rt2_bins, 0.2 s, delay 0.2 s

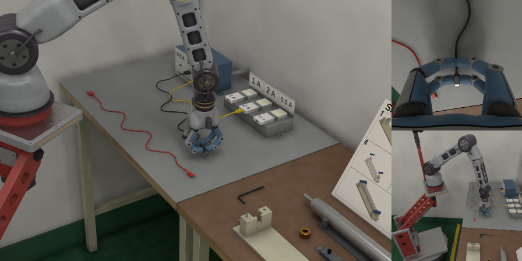R 564 -363 22, 3 3 -100, 76 -65 0, 0, tips 18 -6 131, 18 6 131, -18 11 130, -18 -12 130. Base. Camera -879 -1163 1096, 74 42 -52, 51 -86 2

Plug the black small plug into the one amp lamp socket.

0 128 128 128 128 128 128 255 128 128 128 128 128 128 128 128 128 128 128 128 128 128 128
